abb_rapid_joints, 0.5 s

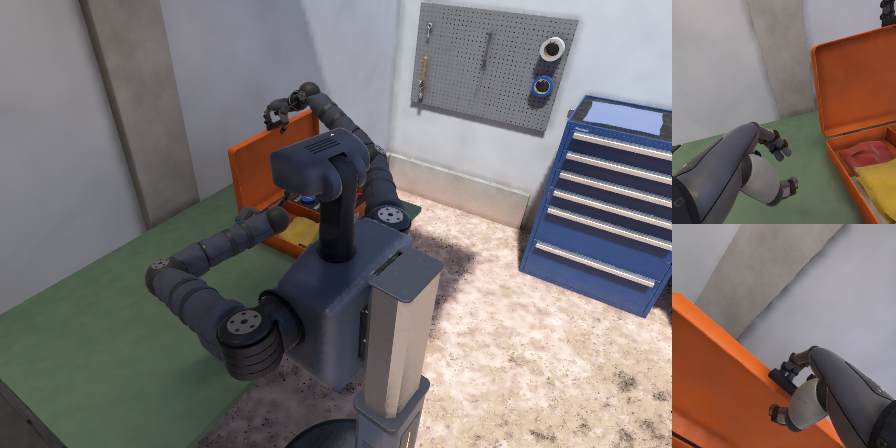R joints 95 50 -61 51 74 -62 -12, 729 -489 1159, 31 -9 -95, 95 12 30, 39, tips 15 20 124, 24 75 126, 6 75 126, -10 40 66, -21 39 59. L joints 81 -2 -87 102 23 -95 117, 515 -170 992, 35 -37 -86, -93 -24 -28, 30, tips 15 -24 124, 24 -69 125, 7 -70 125, -10 -40 66, -21 -39 59. Torso joints 651. Base. Camera -388 546 1803, 51 -63 -58, -77 -63 1
T_ROB_R: MoveAbsJ [94.8,50.2,-61.0,51.3,73.5,-62.4,-11.6], vmax, fine, tool0;
T_ROB_R: g_MoveTo 39.4;
T_ROB_R: Set_thumb [14.6,20.3,124.4];
T_ROB_R: Set_index [24.2,74.8,125.9];
T_ROB_R: Set_middle [6.5,74.6,125.6];
T_ROB_R: Set_ring [-10.0,40.3,65.9];
T_ROB_R: Set_little [-21.3,39.5,58.7];
T_ROB_L: MoveAbsJ [81.2,-1.6,-87.3,101.7,23.0,-94.7,117.3], vmax, fine, tool0;
T_ROB_L: g_MoveTo 30.3;
T_ROB_L: Set_thumb [14.8,-24.3,124.2];
T_ROB_L: Set_index [24.1,-69.2,125.1];
T_ROB_L: Set_middle [6.7,-69.9,124.8];
T_ROB_L: Set_ring [-9.8,-39.9,66.4];
T_ROB_L: Set_little [-21.1,-39.2,59.5];
Set_torso [651.2];
Set_base [0.0,0.0,0.0];

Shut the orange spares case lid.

T_ROB_R: MoveAbsJ [97.3,51.1,-62.1,53.2,72.1,-70.1,-9.0], vmax, fine, tool0;
T_ROB_R: g_MoveTo 38.9;
T_ROB_R: Set_thumb [14.8,19.9,124.4];
T_ROB_R: Set_index [24.0,74.5,125.7];
T_ROB_R: Set_middle [6.4,73.9,125.4];
T_ROB_R: Set_ring [-10.0,40.4,65.5];
T_ROB_R: Set_little [-21.2,39.4,59.5];
T_ROB_L: g_MoveTo 30.6;
T_ROB_L: Set_thumb [14.8,-24.4,124.2];
T_ROB_L: Set_index [24.2,-69.4,124.9];
T_ROB_L: Set_middle [6.4,-70.4,124.8];
T_ROB_L: Set_little [-21.6,-39.3,59.5];
